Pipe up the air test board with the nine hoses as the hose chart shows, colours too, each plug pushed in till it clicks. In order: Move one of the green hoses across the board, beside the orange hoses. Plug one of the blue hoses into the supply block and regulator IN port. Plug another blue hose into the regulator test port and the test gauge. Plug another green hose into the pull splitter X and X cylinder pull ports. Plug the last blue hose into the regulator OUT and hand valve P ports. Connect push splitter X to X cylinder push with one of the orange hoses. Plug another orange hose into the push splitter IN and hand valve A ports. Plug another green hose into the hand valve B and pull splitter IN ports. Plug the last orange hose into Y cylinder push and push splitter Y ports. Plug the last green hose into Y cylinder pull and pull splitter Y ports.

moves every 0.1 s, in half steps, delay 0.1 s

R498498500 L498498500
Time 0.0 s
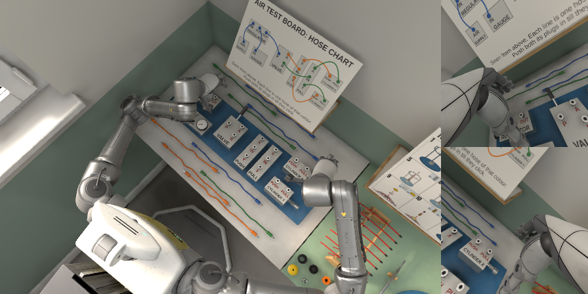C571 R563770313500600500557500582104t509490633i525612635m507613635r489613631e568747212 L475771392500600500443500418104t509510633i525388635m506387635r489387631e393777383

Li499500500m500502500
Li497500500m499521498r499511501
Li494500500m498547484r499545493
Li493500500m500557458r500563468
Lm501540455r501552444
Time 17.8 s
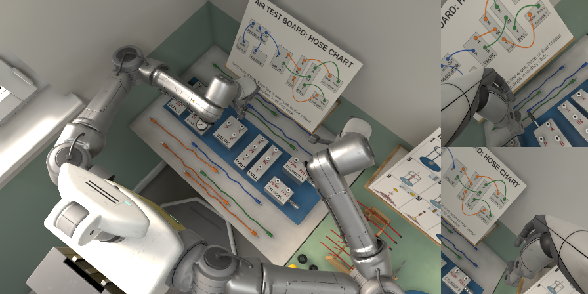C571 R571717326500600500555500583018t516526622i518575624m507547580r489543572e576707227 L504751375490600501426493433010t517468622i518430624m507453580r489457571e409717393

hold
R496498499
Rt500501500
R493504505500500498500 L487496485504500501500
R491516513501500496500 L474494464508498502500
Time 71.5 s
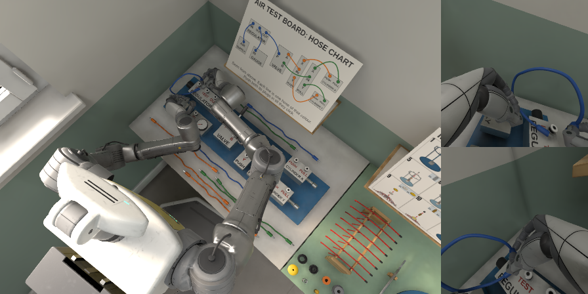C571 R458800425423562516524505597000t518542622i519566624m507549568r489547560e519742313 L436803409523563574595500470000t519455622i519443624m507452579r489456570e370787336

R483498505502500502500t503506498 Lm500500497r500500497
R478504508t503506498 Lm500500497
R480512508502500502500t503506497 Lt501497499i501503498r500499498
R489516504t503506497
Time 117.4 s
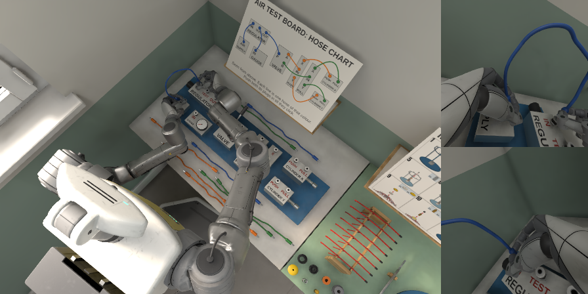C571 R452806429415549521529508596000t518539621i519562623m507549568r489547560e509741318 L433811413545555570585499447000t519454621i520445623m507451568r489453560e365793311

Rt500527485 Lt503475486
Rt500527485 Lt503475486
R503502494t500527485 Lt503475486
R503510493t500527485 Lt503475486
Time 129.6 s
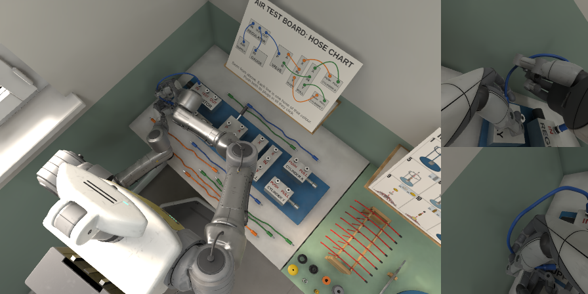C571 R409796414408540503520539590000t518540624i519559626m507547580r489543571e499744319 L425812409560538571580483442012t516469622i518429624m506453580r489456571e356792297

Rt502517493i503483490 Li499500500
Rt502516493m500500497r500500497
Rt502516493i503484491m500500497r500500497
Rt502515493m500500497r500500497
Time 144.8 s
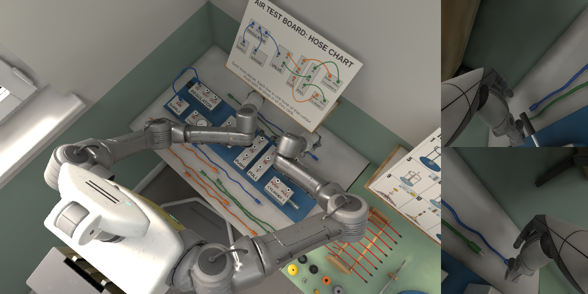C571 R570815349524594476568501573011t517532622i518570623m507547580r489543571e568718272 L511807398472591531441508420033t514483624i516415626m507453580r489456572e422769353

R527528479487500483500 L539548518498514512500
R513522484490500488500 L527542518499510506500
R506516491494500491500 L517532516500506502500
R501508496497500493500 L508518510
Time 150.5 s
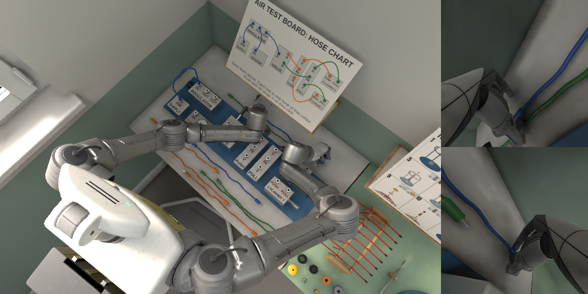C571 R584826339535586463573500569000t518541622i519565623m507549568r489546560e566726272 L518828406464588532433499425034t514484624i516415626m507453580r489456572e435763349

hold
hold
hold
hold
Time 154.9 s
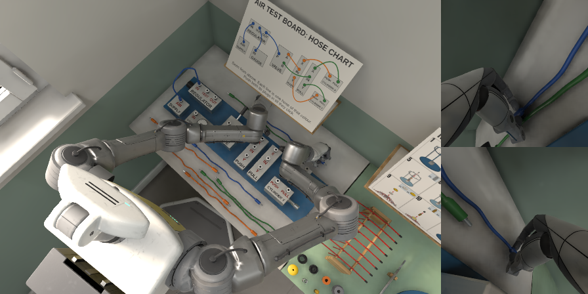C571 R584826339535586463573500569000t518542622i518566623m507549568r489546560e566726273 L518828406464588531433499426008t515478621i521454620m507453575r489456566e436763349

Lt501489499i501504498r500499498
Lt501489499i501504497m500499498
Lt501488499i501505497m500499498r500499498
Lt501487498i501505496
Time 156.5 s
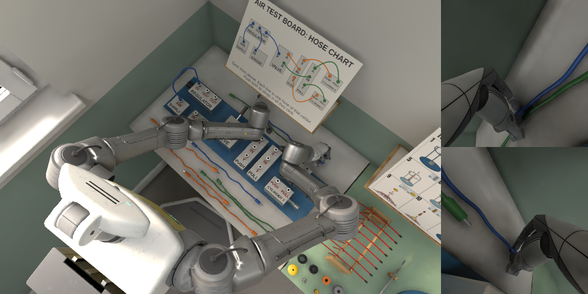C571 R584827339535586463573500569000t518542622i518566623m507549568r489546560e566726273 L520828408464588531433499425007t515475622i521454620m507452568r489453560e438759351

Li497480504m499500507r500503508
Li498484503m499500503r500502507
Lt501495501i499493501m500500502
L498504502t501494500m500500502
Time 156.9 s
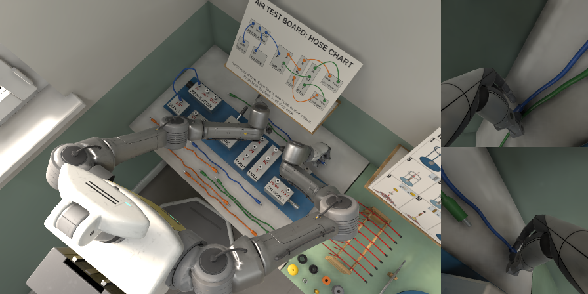C571 R584827339535586463573500569000t518542622i518566623m507549568r489546560e566726273 L520828408464588531433499425012t516471622i518432624m506453576r489457570e438759351

L496508501t501493500m500500502
L496510501i500501500m500500502e509494498
Lt501492499m500500502e506494499
Lt502491499
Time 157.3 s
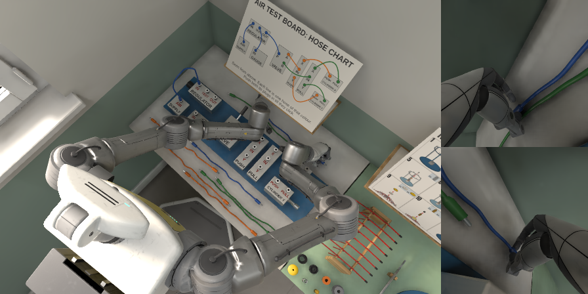C571 R584826339535586464573500569000t518542622i518566623m507549568r489546560e565726273 L520828408464588532433499425012t516470623i518431624m507453579r489457571e439759351

hold
Lt502490499
Lt502489499
hold
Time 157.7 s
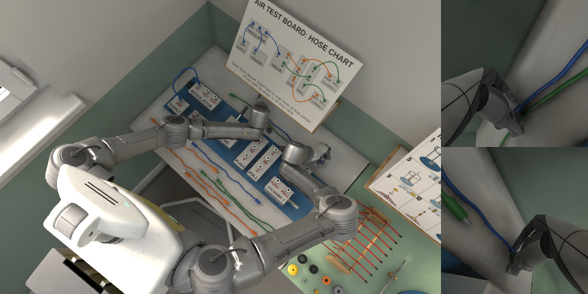C571 R584826339535586463573500569000t518542622i518566623m507549568r489546560e565726273 L520828408464588531433499426012t516470623i518432624m507453580r489457571e439758351

Lt502488498
Lt501494499i500503500
Lt501497499i501506500
Lt501498499
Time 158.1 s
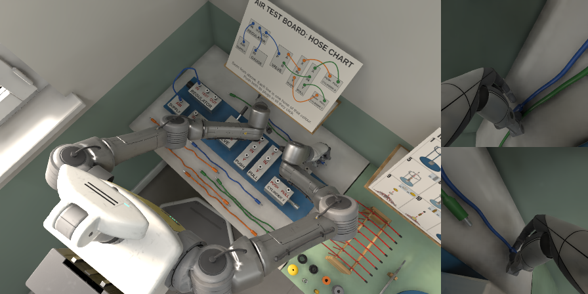C571 R584826339535586463573500569000t518542622i518566623m507549568r489546560e565726273 L520828408464588531433499426011t516470623i518433624m507453580r489457571e439758351

Lt500499500i500506500
Lt500499500i500506500
Lt500499500i500506499
Lt500499500i501506499
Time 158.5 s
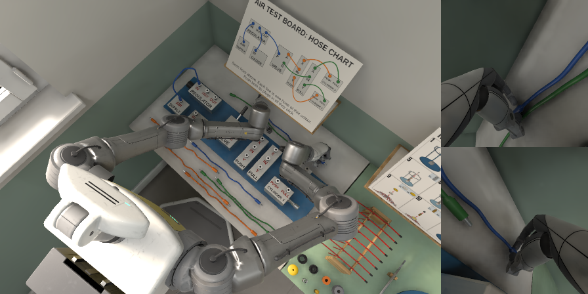C571 R584827339535586463573500569000t518542622i518566623m507549568r489546560e565726273 L520828409464588531433499426010t516472622i519440624m507453580r489457571e439758351

Lt500499500i501505499
Lt500500501i501504499
Li501504499
Lt500498500i500502499
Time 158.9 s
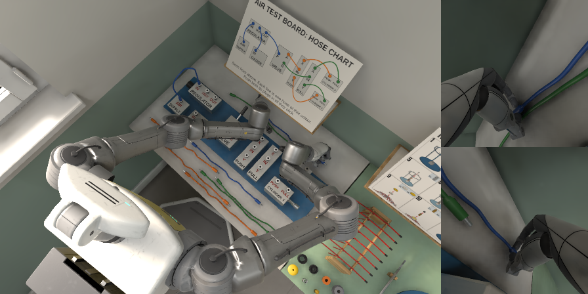C571 R584827339535586463573500569000t518542622i518566623m507549568r489546560e565726273 L520828409464588531433499426007t516473621i520446623m507453580r489457571e439758351

Lt501492499i501506497m500500497r500499498
Rt500505498i501494498 Lt501487498i502510494r500500497
Lt501485497i502511493m500500496r500500497
Lt501485497m500500497r500500497
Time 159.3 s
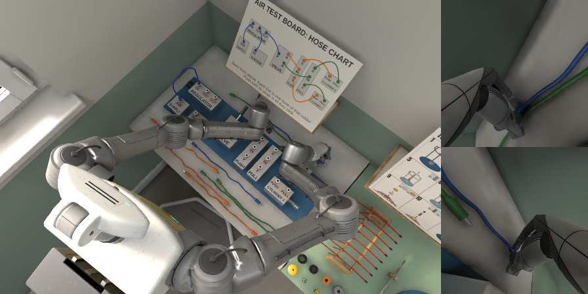C571 R584826339535586463573500569000t518542622i518566623m507549568r489546560e565726273 L520828408464588531433499426005t516472621i520449622m507453577r489456569e439758351

Lt501485497m500500497r500500497
Lt501485497m500500497r500500497
Lt501485497m500500497r500499497
Lt501485497m500500497r500499497
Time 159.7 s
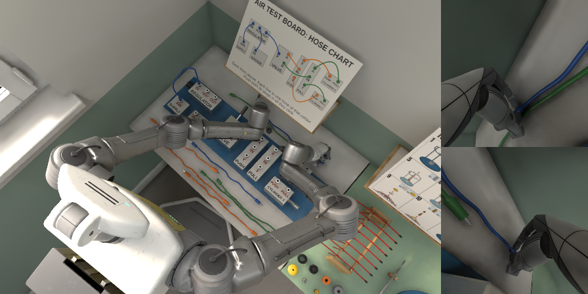C571 R584826339535586463573500569000t518542622i518565624m507549568r489546560e565726273 L520828408464588531433499426005t516471621i521449622m507453573r489456565e439758351

L496506499t501485497m500500497r500499497
L496500499t501485497m500500497
L498492500t501485497m500499497r500499498
L500488502t501485497i502511493
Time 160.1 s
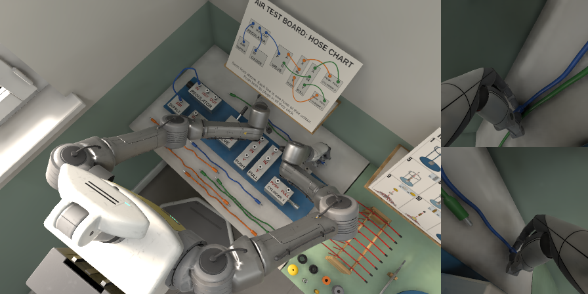C571 R584827339535586463573500569000t518542622i518565624m507549568r489546560e565726273 L520828408464588531433499425004t516471622i521449622m507452569r489455562e438758351

L505486505502504498500t501485496r500498499
L514488513500510498500t501485496
L519494518500514500500t501485496
L519502516500512500500t501486496
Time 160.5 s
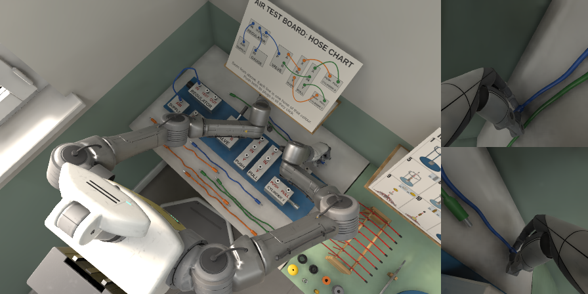C571 R584827339535586463573500569000t518542622i518565624m507549568r489546560e566726272 L522826411466588533430500428004t516470622i520448623m507452568r489453560e439757352

L514508511500510500500t501486496e529480489
L507508505t501486495e520484494
L497506504500502498500t501486495e513490496
Lt501486496e507496493
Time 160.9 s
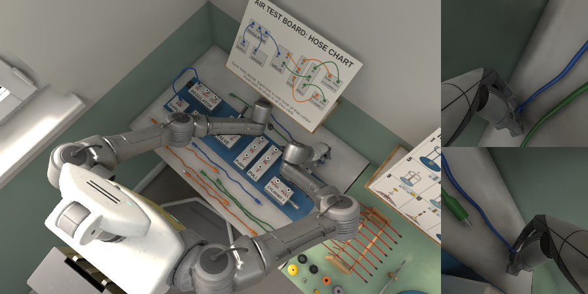C571 R584827339535586463573500569000t518542622i518565624m507549568r489546560e566726272 L526828413467588535426499433004t516470622i520448623m507452568r489453560e443754351

Lt501485496
Lt501485496
Lt501485496
Lt501485496
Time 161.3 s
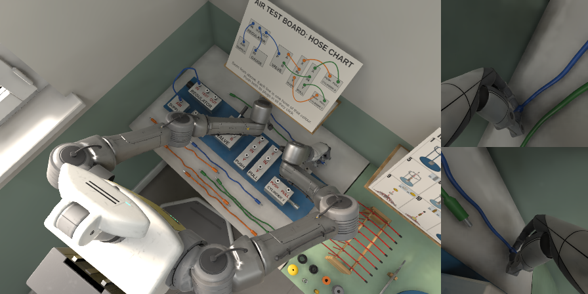C571 R584827339535586463573500569000t518542622i518565624m507549568r489546560e565726273 L525828413468588535426500433004t516470622i520448623m507452568r489453560e443753351

Lt501485496
Lt501490497i502509494
Lt500497499i500503498
L494500497t500501500i500499500e506496501
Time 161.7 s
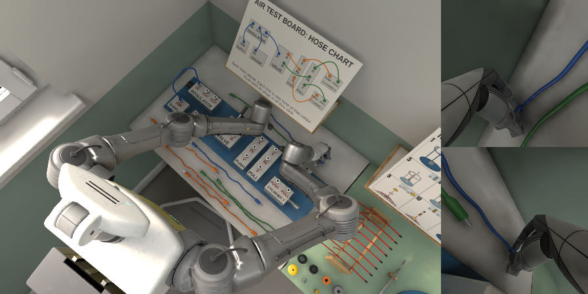C571 R584827339535586463573500569000t518542622i518565624m507549568r489546560e565726273 L525828413468588535426500433004t516470622i520448623m507452568r489453560e443754351

hold
Lt500501500i500499501
Lt500501500i500499501
Lt499503500i499496501
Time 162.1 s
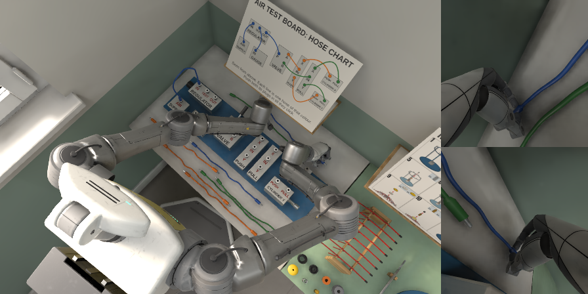C571 R584827339535586463573500569000t518542622i518565624m507549568r489546560e566726273 L525828413468588535426500433007t516472622i520447623m507452568r489453560e443753352

Lt499507500i499490501m500500502r500502503
L496498499i498484500m500500505r500501505
L496498499t499503500i497481500m500501504r500501506
Lt500499500i497484500m500502508r500501506
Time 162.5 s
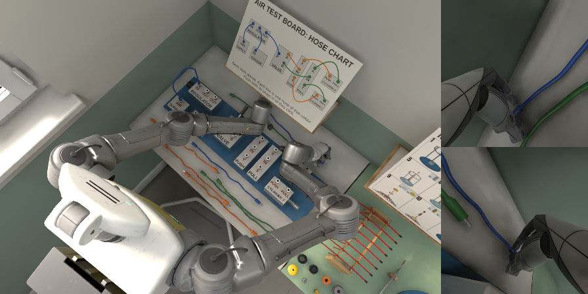C571 R584827339535586463573500569000t518542622i518565624m507549568r489546560e566726272 L525828413468588535426500433019t515478622i519434623m507452571r489454564e443753352

L493500495500504500500t501497500i499492500m500501507r500501505
L489500492500508500500i500499500m500500506r500502504
L487500491498510498500t500497500i500504500
L489502496498510498500t501497500i501506500
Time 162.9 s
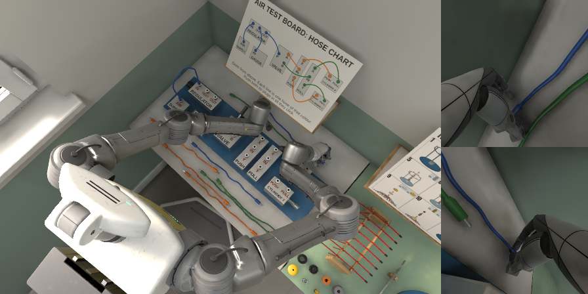C571 R584827339535586463573500569000t518542622i518565624m507549568r489546560e566726273 L525828412469588536424500435021t515476622i517424623m507453579r489456571e441754354

Lt501497500i501506501
L496504497t500497500i500505501
L496504497i500502500
Li500501500
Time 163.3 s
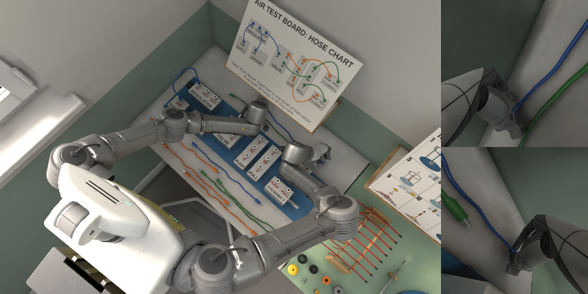C571 R584826339535586463573500569000t518542622i518565624m507549568r489546560e566726272 L525828412471588537421501438016t516473622i518428624m507453580r489457571e437755356

Lt500495499i501506498m500500499r500500499
R498498500 Lt501490497i502511496m500500496r500500497
Lt501487496i503514495
Lt501489498i502511497m500500497r500500497
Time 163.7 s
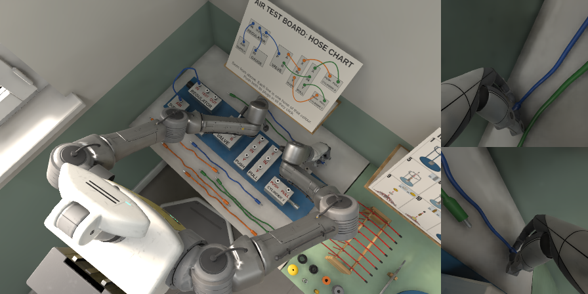C571 R584827339535586463573500569000t518542622i518565624m507549568r489546560e566726273 L524829412471588537422500438005t517465620i519436620m507453577r489457569e437756356

L496502499t500492499i501507499m500500497r500500497
Lt500492499i501508499m500500497r500500497
L496504499t500491498i501508498m500500497r500500497
Lt500490497i501509497m500500497r500499497
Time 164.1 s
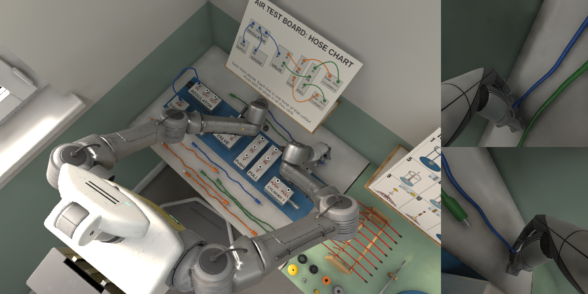C571 R584827339535586463573500569000t518542622i518565624m507549568r489546560e566726272 L524829412471588537421500438001t518463621i520439621m507453573r489457565e437755356

Lt500489497m500500497r500499497
L494506499t501489497m500500497
Lt501489497i502509496m500499497r500499498
Lt501489497
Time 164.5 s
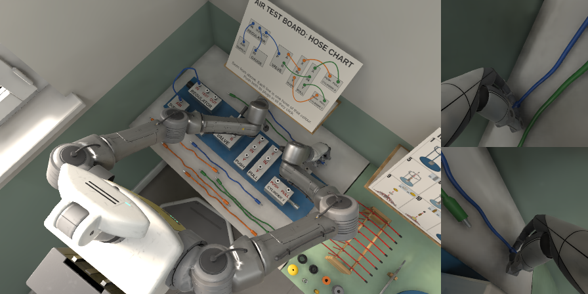C571 R584827339535586463573500569000t518542622i518565624m507549568r489546560e565726273 L525829412471588537421500438001t518463621i519439621m507453569r489456562e438755356

Lt501489497m500499499r500499499
L494504499t500489497r500498499
L494496499t500489497
R498494502502500502500 L492488500t501489497
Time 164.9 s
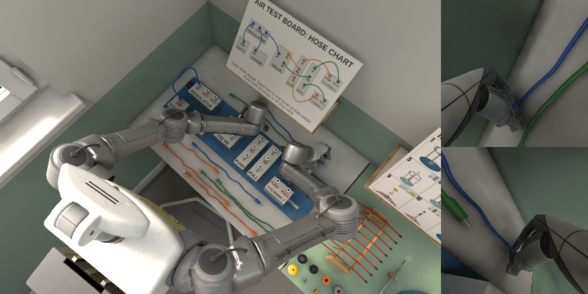C571 R584827339535586463573500569000t518542622i518565624m507549568r489546560e565726273 L524828412471588537421500438001t518462621i520439622m507452568r489454560e437755356

R492478509505500505500 L484478509499496496500t501489496i501511495
R483464515508502510500 L474468517498490487500t500493497i500507497
R474458519512504512500e509474498 L464462519498486481500t500494498i500506498
R468458520515508515500 L456458518496484479500t500495498i501505498
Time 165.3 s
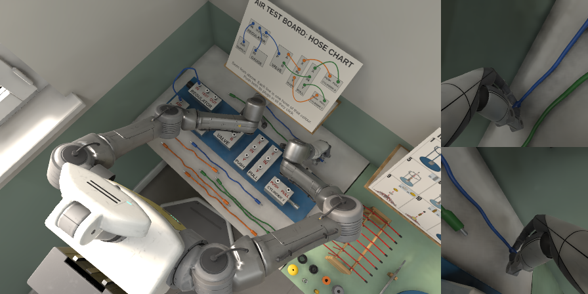C571 R582823342530589467573501568000t518542622i518565624m507549568r489546560e567724271 L521824414475590535424504435001t518462622i519439622m507452568r489453560e432756360

R464462519519510518500 L451452513494482476500t500494498i501506498
R460466519521510518500 L447452508493480474500t500493498i501508497e427514531
R460468517521510516500t500505499 L446454504493478474500t501491497i502509496e430514525
R460470517522510514500t500505499 L447456500495478475500t501490496i502510495
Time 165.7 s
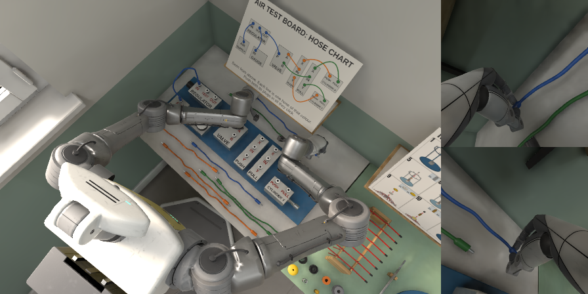C571 R574815346517596478577501563000t518542622i518565624m507549568r489546560e569720268 L512815416487595529435514425001t518463622i519439623m507452568r489453560e417759367

R460472517522508514500t500505498 L448460496494478476500t501488495i502511494
R460474517522506514500t500505498 L448462494492478476500t501488495
R460476517522506512500t500505498e502502490 L449466490492478476500t501487495i502512494
R462478517522506512500 L449468488494478476500t501487495
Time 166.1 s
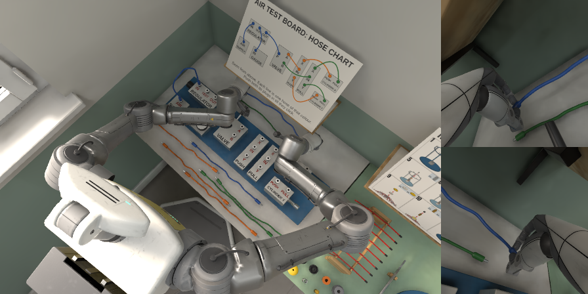C571 R565810351506600493581499559000t518542622i518565624m507549568r489546560e570720264 L502807415500597523450520416001t518462622i519439623m507452568r489453560e403764369

R464480519520504512500 L450472484496476477500t501487495
R464482519518502510500 L452476483496476477500t501487496
R466482520518502510500 L453480479496476477500t501487496
R465484522518500510500 L454484475496476477500t501487495
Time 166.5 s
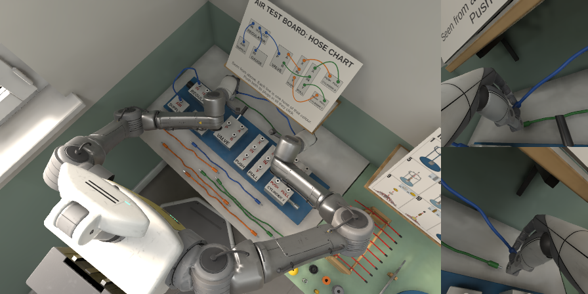C571 R558806355499600507583497556000t518542622i518565624m507549568r489546560e571721262 L493801412514597521469525408001t518462622i519439623m507452568r489453560e392769365

R467484522517498509500e498510502 L454486473496476477500t501487495e465530469
R467484524515498509500e497508506 L456488473496476477500t501487495e468528467
R467486524515496509500e495510505 L456492473496476477500t501487495e471528462
R464488526514494511500 L459494472498474477500t501487495e472530456
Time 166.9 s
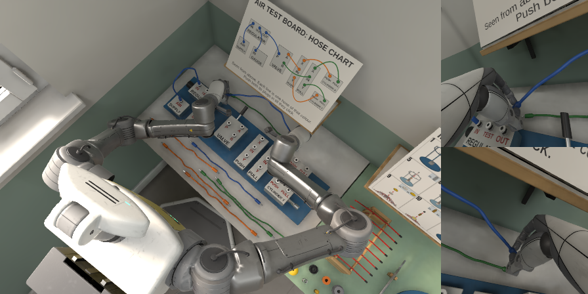C571 R552804360493598517582497557000t518542622i518565624m507549568r489546560e570723262 L485798408525594522487526404001t518462622i519439623m507452568r489453560e383776359

R464490526514494511500 L459498470498474477500t501487495
R464490528515494509500 L459498470498474477500t501487495
R461490531515492509500 L459500470498476477500t501487495
R461492531512490511500 L459502472500476478500t501487495
